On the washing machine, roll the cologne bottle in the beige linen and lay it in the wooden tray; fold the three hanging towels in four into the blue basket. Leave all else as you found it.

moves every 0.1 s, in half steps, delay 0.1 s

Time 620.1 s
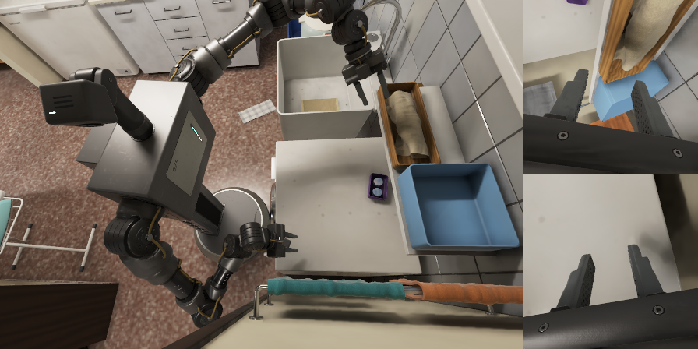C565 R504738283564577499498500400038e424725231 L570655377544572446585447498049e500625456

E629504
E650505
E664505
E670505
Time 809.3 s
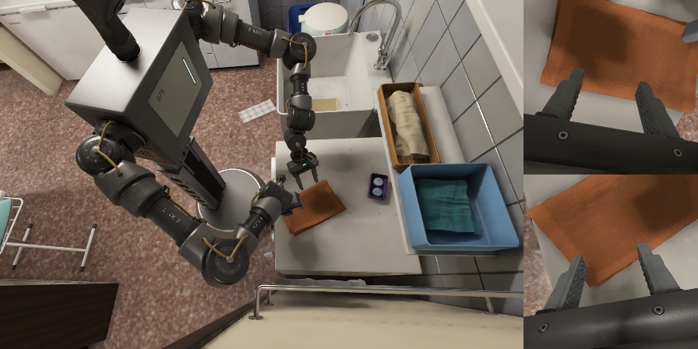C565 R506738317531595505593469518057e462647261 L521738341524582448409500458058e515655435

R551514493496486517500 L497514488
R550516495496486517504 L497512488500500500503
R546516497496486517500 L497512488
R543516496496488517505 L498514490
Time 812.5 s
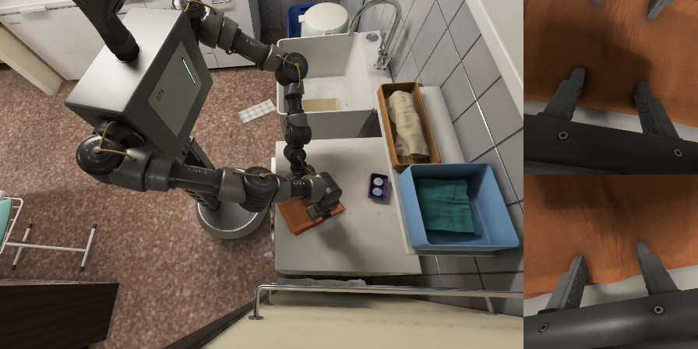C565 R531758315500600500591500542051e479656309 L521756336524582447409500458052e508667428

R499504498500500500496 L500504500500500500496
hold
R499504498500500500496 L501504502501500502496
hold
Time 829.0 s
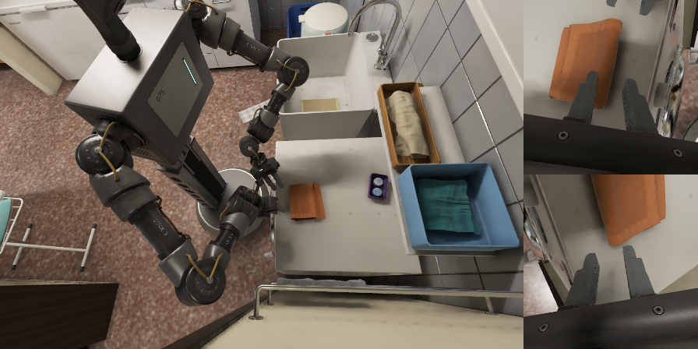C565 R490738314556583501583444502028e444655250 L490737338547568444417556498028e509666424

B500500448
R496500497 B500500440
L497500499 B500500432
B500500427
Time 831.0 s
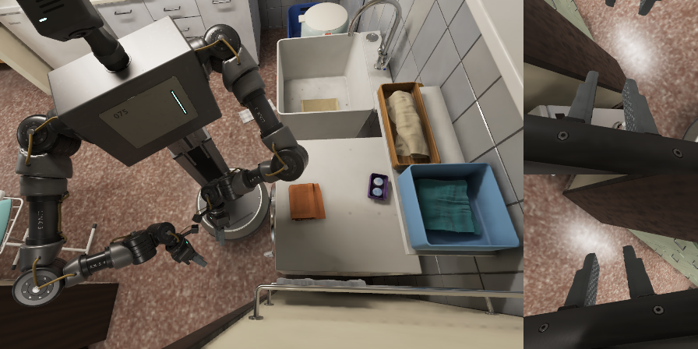C565 R416738267542583463563444446028e337655252 L431737285497568427437556554028e503666335

hold
R497500501
L500500500
hold
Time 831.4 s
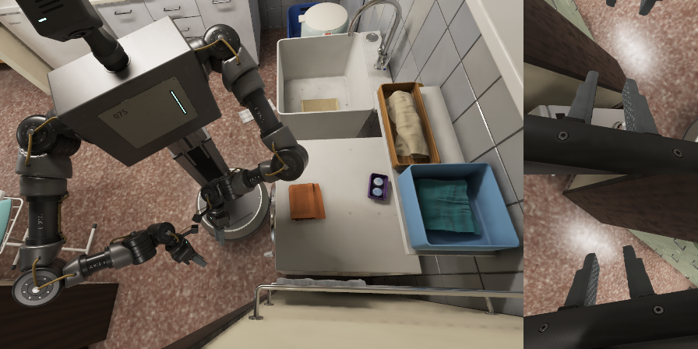C565 R415738267542583463563444446028e337655252 L431736285497568427437556554028e503666335

hold
hold
E511499
E537496
E572494
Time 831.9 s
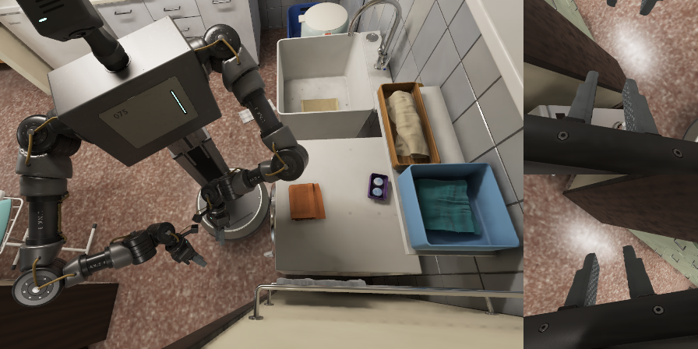C565 R415738267542583463563444446028e337655252 L431737285497568427437556554028e503666335

E603491
E620490
E619490
E599492
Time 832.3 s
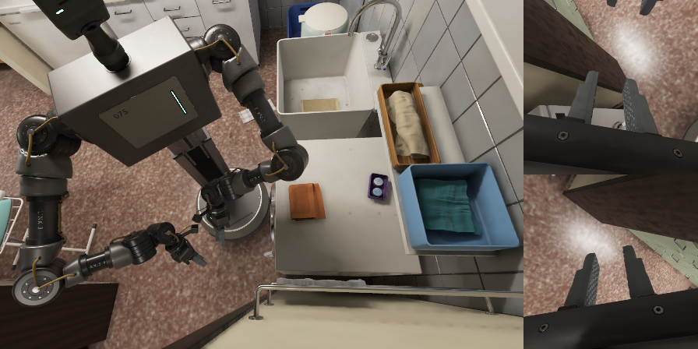C565 R415738267542583463563444446028e337655252 L431737285497568427437556554028e503666335

E564495
hold
hold
hold
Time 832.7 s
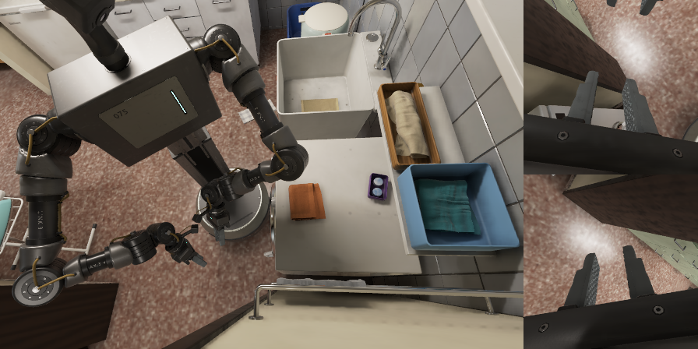C565 R415738267542583463563444446028e337655252 L431737285497568427437556554028e503666335

hold
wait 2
L499496498500496504503
L496492495499492507505
L494486492499486512500
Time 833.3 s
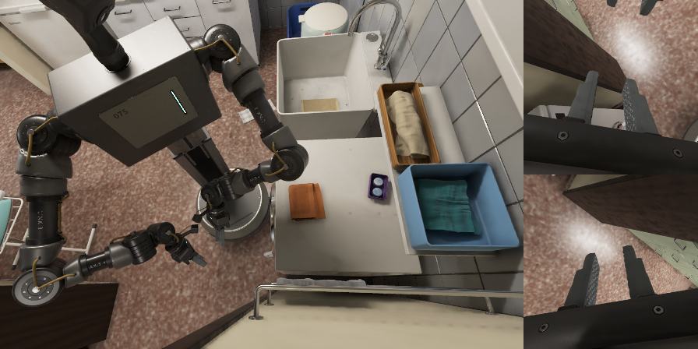C565 R415738267542583463563444446028e337655252 L431736285497568427436555554028e503666335

L492484488499482516500
L496482486499478518500
L499482487499478518505
L501482488499478518500
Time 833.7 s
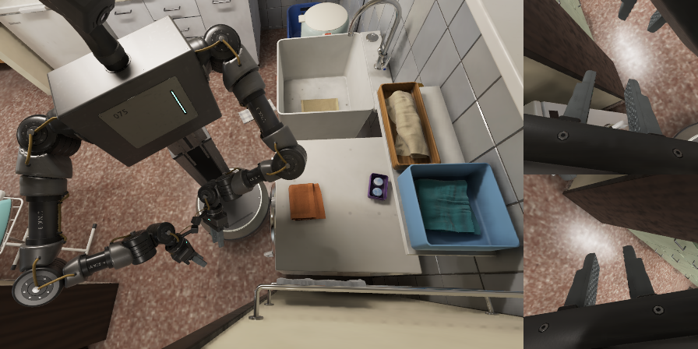C565 R415738267542583463563444446028e337655252 L430734283499567426426549546033e503670338

L503482488499478518503
L506484489499476518500
L508484488500474520503
L512482488500472520500
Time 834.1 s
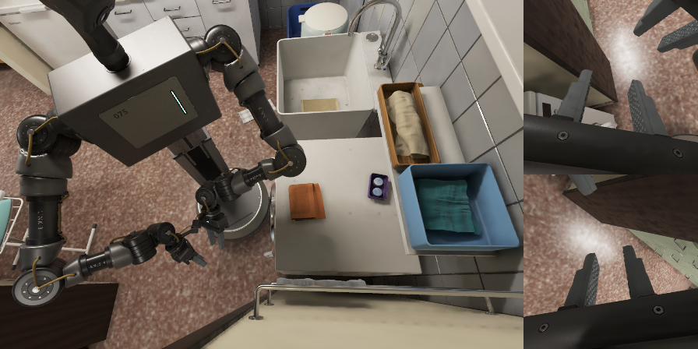C565 R415738267542583463563444446028e337655252 L431730281502567426415539534041e503676342

L518484487500470520503
L525484488500470520500
L530486488500468520504
L533490491500468520500
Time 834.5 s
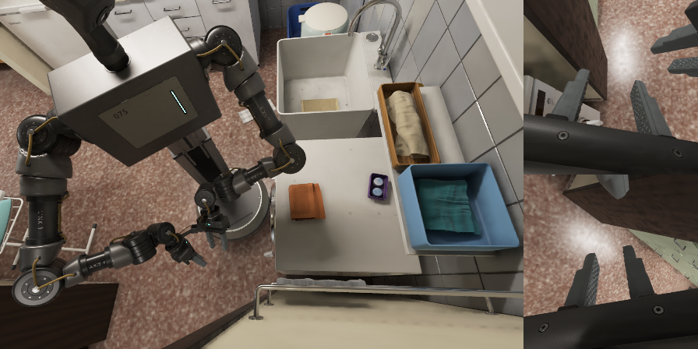C565 R415738267542583463563444446028e337655252 L434727278507568427405527516047e502682348

L539492493500466520503
L546496499502466519500
L549498502502464519504
L553500504504462518500
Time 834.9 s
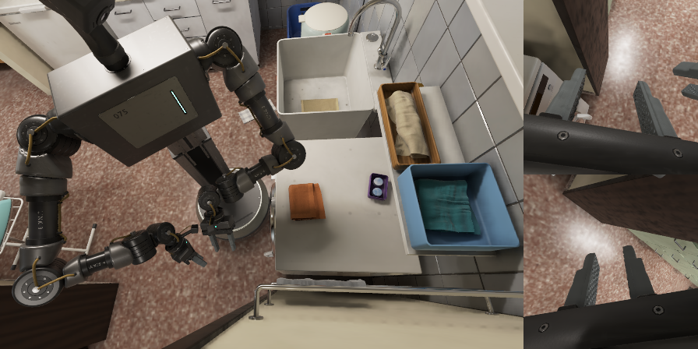C565 R415738267542583463563444446028e337655252 L441726277514570430401514495054e501687354

L556500503504462518504
L561504507504462518500
L565506512503462516503
L567510517504462514500
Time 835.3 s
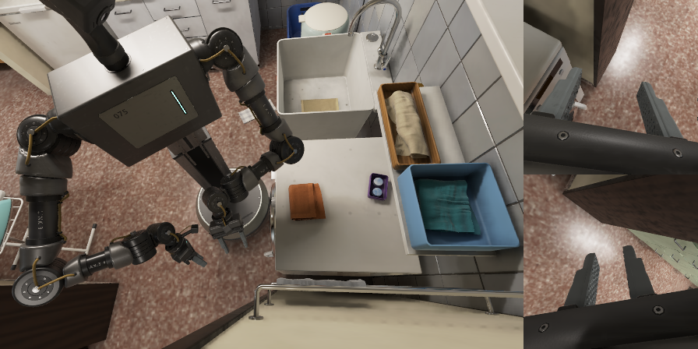C565 R415738267542583463563444446028e337655252 L452726278521575437405502470062e500693362

L569512521504462514504
L571516525504460514500
L572516528506460513503
L573518535506460513500e505512535
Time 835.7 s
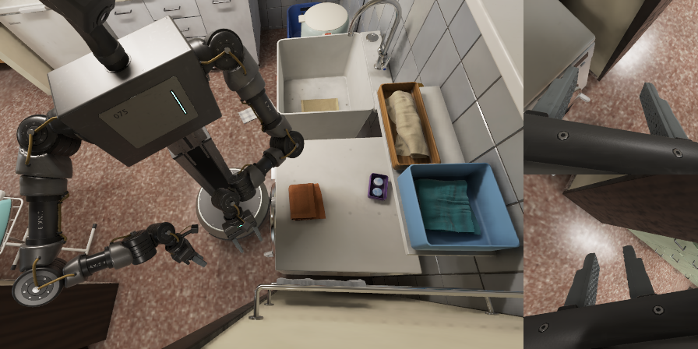C565 R415738267542583463563444446028e337655252 L465728282529579445416494447069e501696369

L573520539506462513504e507510539
L573520544507462510500
L572522546507462510503
L571522549506462508500
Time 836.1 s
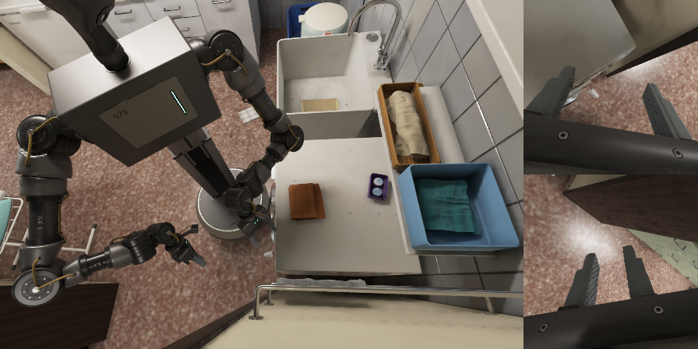C565 R415738267542583463563444446028e337655252 L479732289534584457433490427076e501699377

L568522552506464508503
L565522556507466506500
L564520558507466506503
L563520559507466506500
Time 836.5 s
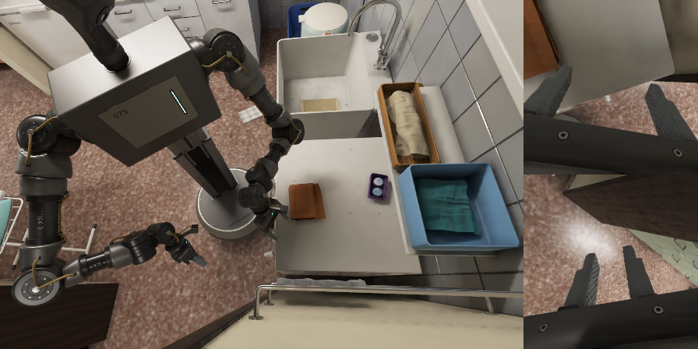C565 R415738267542583463563444446028e337655252 L493736299538587470453490412082e503700385

L561518560507466506500
L556518560508468503500
L551516558508472503505e517496532
L548516557507474501500
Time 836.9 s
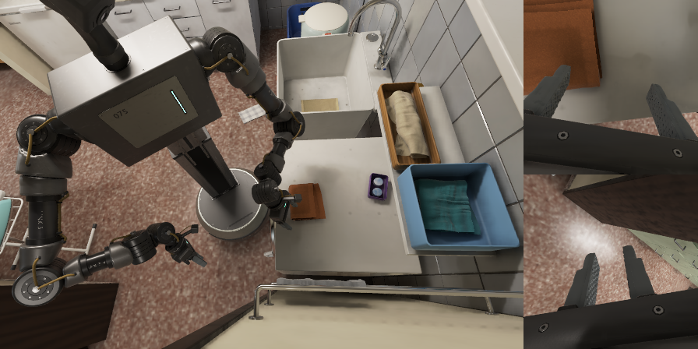C565 R415738267542583463563444446028e337655252 L504740310540590483474493404085e504701393

L546514558505474502500
L545512559505474502500
L540510559505474502504
L534510550507478501500
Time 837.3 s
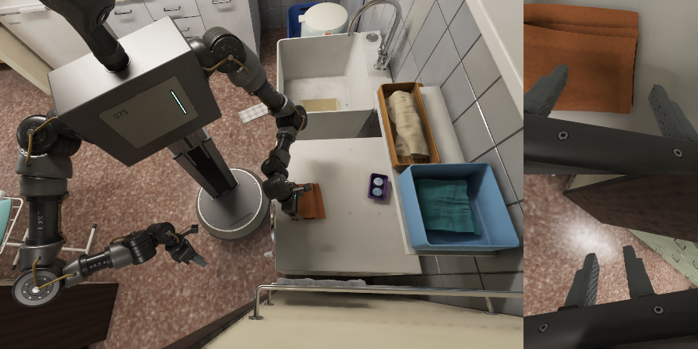C565 R415738267542583463563444446028e337655252 L513743321541591493491497400090e507700399

L527508538504482500500
L515504522
hold
L501500502
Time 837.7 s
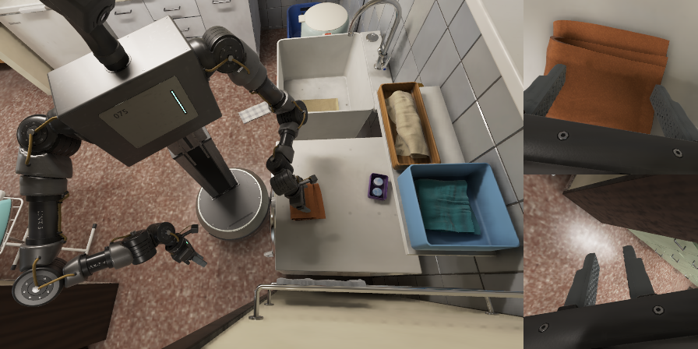C565 R415738267542583463563444446028e337655252 L519744329541591501504499400094e508700404

hold
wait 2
L500504500
L498510501
L498518501
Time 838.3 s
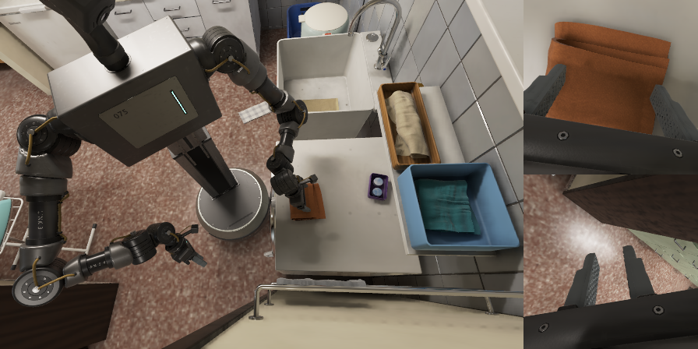C565 R415738267542583463563444446028e337655252 L519745330541591501503500400094e508700404

L498524501
L498530501
L499532503500500500497
L498532501500500500497
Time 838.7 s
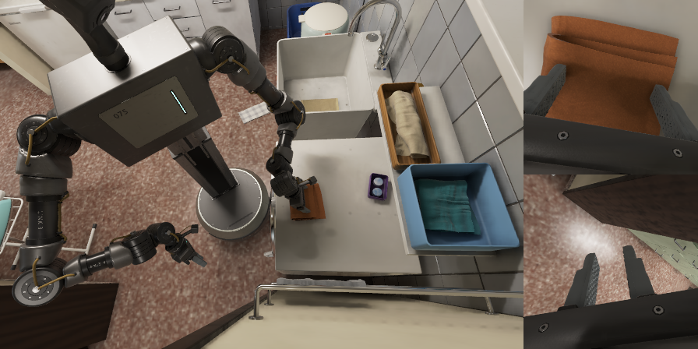C565 R415738267542583463563444446028e337655252 L519750330541591501503500400094e506701404

L498530501500500500497
L498524501
L500516500
hold
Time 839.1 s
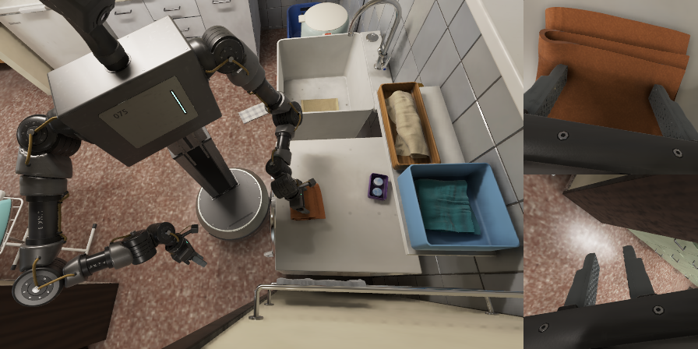C565 R415738267542583463563444446028e337655252 L519755330541591501504500400091e503703405

L498506501
hold
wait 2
L500504500501500502496
hold
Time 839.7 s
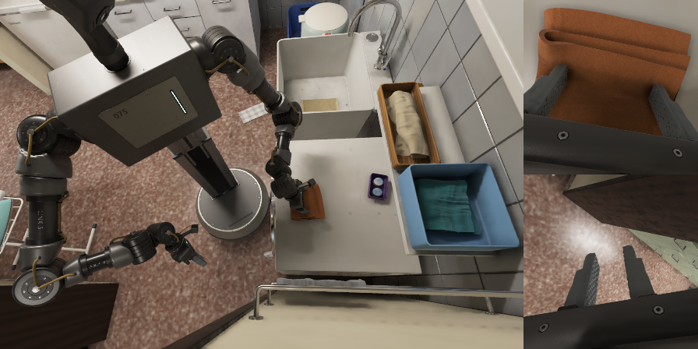C565 R415738268542583463563444446028e337655252 L519755330541591501504500400091e503703405

hold
L499506503500500500496
hold
L501506502500500500496
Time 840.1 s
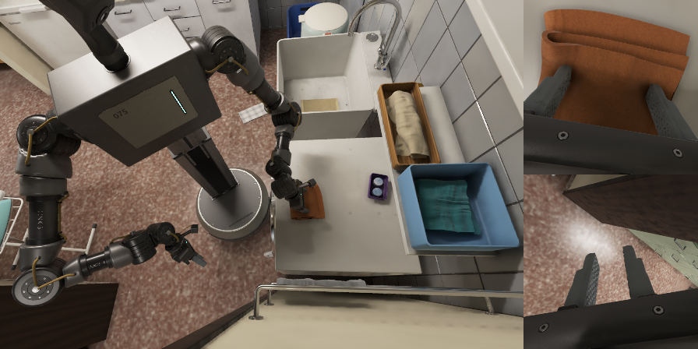C565 R415738267542583463563444446028e337655252 L518755330541591501504500400084e502703405

hold
L500504500500500500496
hold
L500504500503500501496
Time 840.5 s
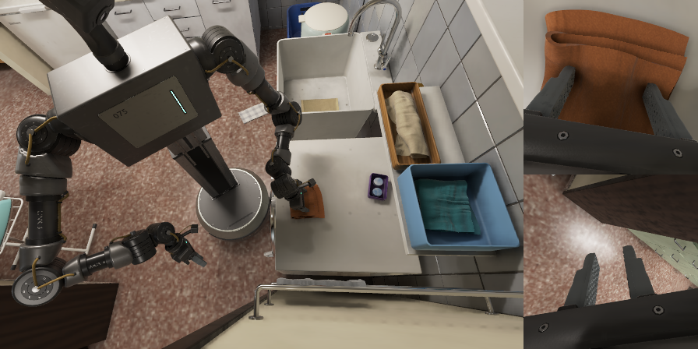C565 R415738268542583463563444446028e337655252 L518755330541591501504499400076e503703405

hold
L501506502500500500496
hold
L501506502500500500496
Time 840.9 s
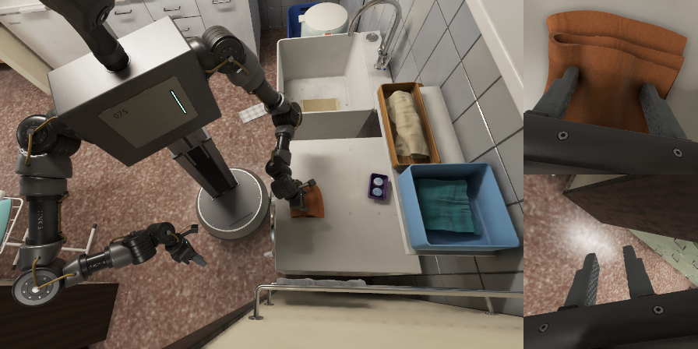C565 R415738267542583463563444446028e337655252 L518755330541591501504500400069e503703405

L501504502
L501504502501500502496
hold
L501506502500500500496
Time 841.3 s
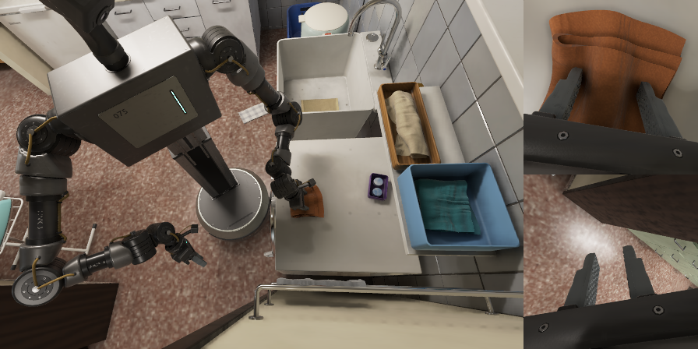C565 R415738268542583463563444446028e337655252 L518755330541591501504500400061e503703405

hold
L500504500502500499496
hold
L500506500501500502496
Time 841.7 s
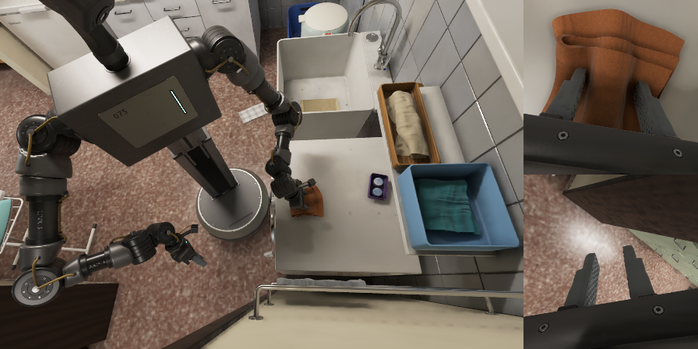C565 R415738268542583463563444446028e337655252 L518755330541591501504500400054e503703405

L501506502
L501504502500500500496
hold
L501506502500500500496
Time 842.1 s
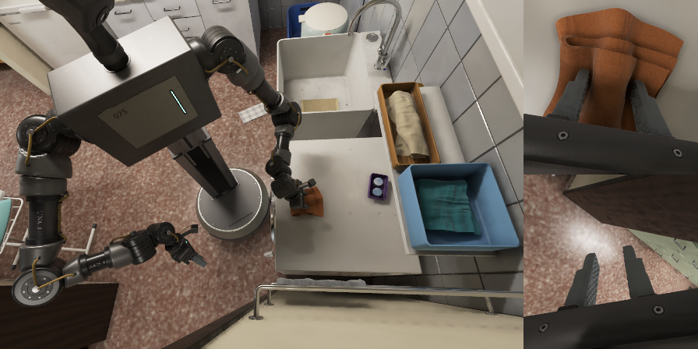C565 R415738267542583463563444446028e337655252 L518755330541591501504500400046e502703405

L501506502
L501504502501500502496
hold
L500506500502500499496
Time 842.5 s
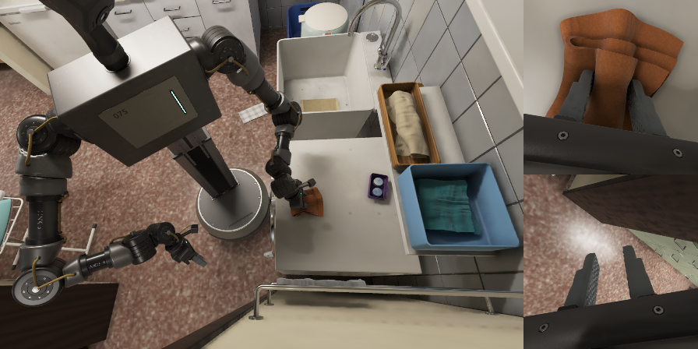C565 R415738267542583463563444446028e337655252 L518755330541591501504499400039e502703405

hold
L501504502500500500496
L501504502
L501506502501500502496
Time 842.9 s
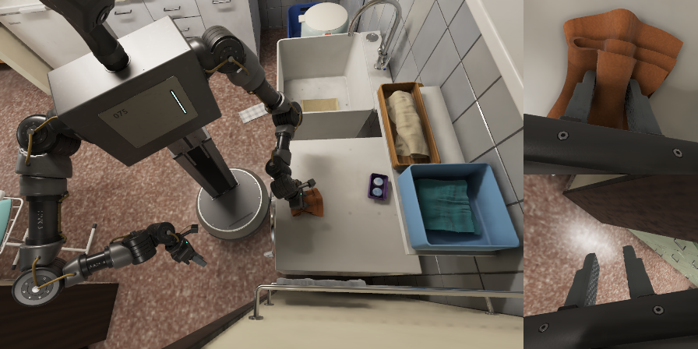C565 R415738268542583463563444446028e337655252 L518755330541591501504500400033e503703405

hold
L501506502500500500496
hold
L500504500500500500496
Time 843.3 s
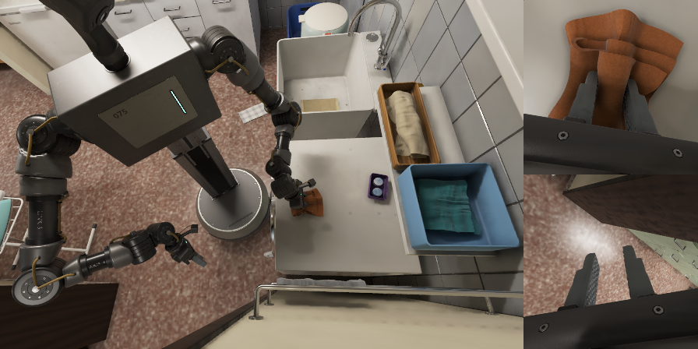C565 R415738268542583463563444446028e337655252 L518755330541591501504500400027e502703405

hold
L500506500501500502496
L501506502
L501506502500500500496
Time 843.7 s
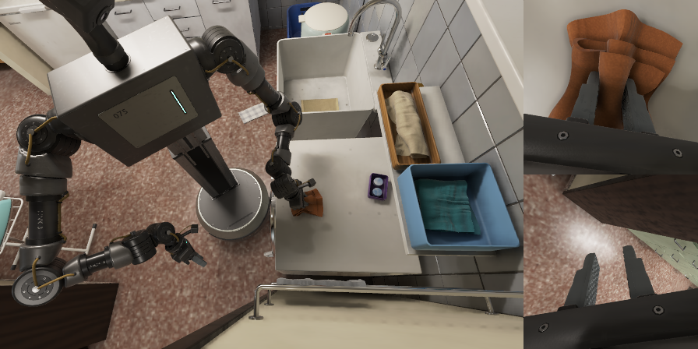C565 R415738268542583463563444446028e337655252 L518755330541591501504499400024e502703405

hold
L501506502502502499496
hold
L501506502501500502505
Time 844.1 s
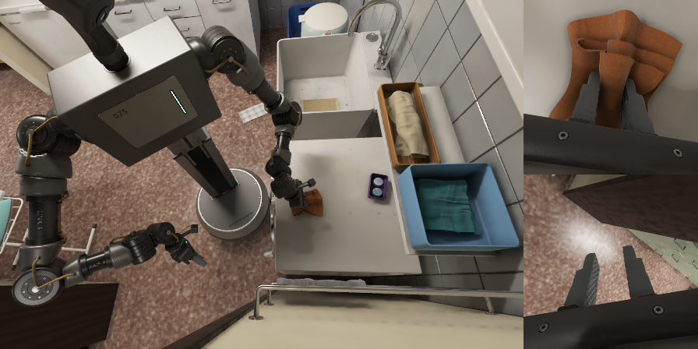C565 R415738268542583463563444446028e337655252 L518755330541591501504500400023e503703405

hold
hold
L502498499500502500500
L505488496499502498500
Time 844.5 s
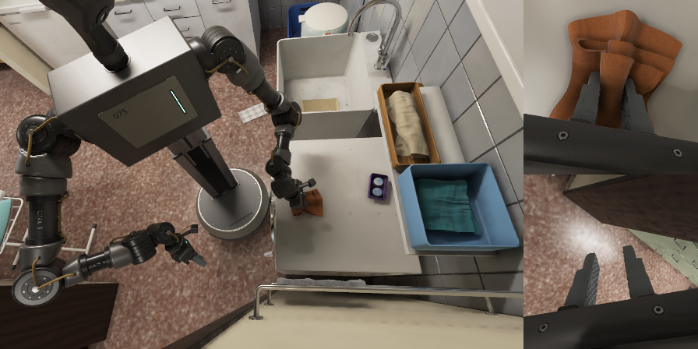C565 R415738268542583463563444446028e337655252 L518755330541591501504500400022e502703405

L507474492
L512464488497504499505
L513458481495506498500e518490492
L515456475495510498500e519490489
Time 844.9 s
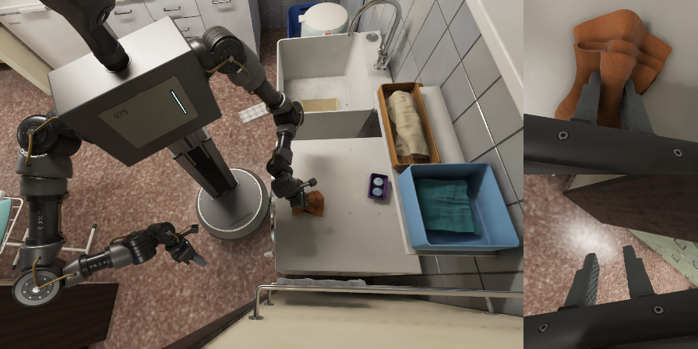C565 R416738267542583463563444446028e337655252 L520751329541591500502499400021e504702404

L519452465492514497500e515490484
L522450457492518497500e505496482
L525446449491518495500e501498478
L528444445491520495500e497500475
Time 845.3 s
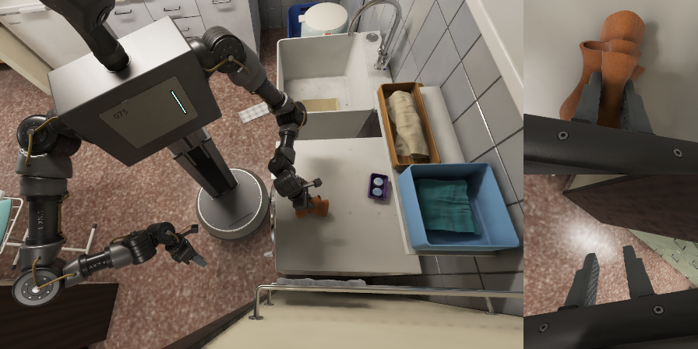C565 R415738267542583463563444446028e337655252 L523742322542590493494494400021e507700402

L529444449489518494500
L528442452489516494500
L528440456490512493500
L527438459492510493500
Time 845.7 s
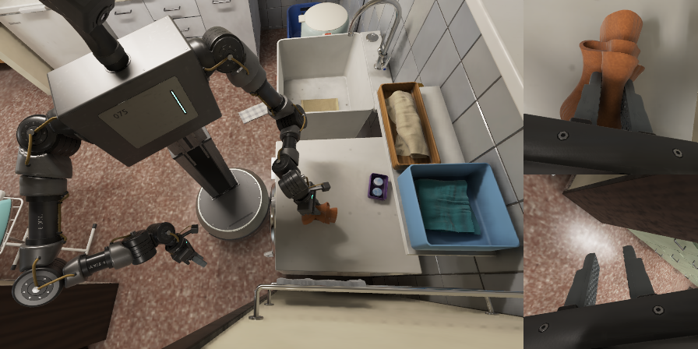C565 R415738267542583463563444446028e337655252 L529731313544588482483489402020e507700396

L531436462492508493500
L531436462491508491500
L532432463491508489500
L532430463491508489500
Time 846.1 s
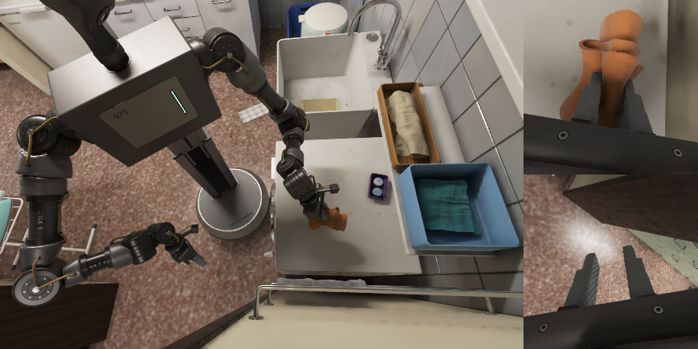C565 R415738267542583463563444446028e337655252 L534719305547585475477485404020e509698390

L534428464491506489500
L534428464490506487500
L535428466491504486505
L536428468491504486500
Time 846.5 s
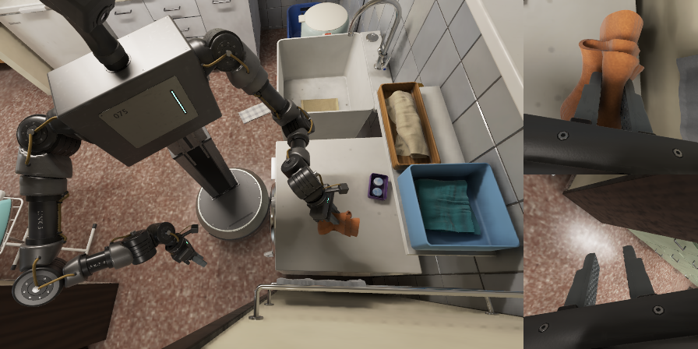C565 R415738267542583463563444446028e337655252 L541705298552579468472481406020e513694385

L535426471492504488500e528468470
L534428473492506488500e527470472
L532428474494506487500e522470472
L529430478496506486500e517474475
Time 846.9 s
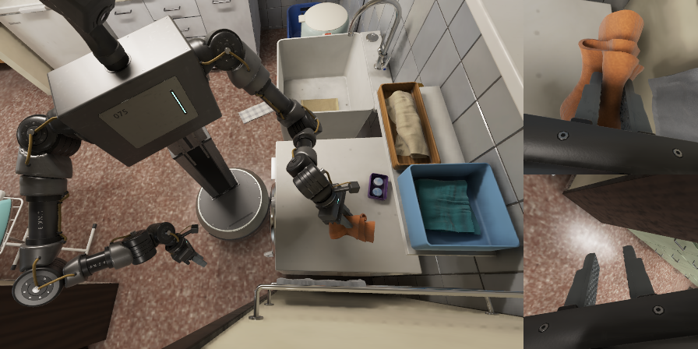C565 R415738267542583463563444446028e337655252 L548691292558573463468479408020e518688379

L528428480496504486500
L527430483497504488500
L527428483497506488500
L526428484497506488500
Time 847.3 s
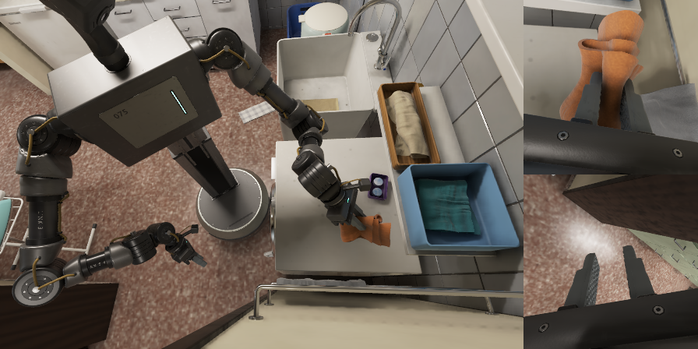C565 R415738267542583463563444446028e337655252 L553678288562567460464480409020e522683374

L524430485497506488500
L525428486498504490500
L525430488498504490500
L526434490498504490500
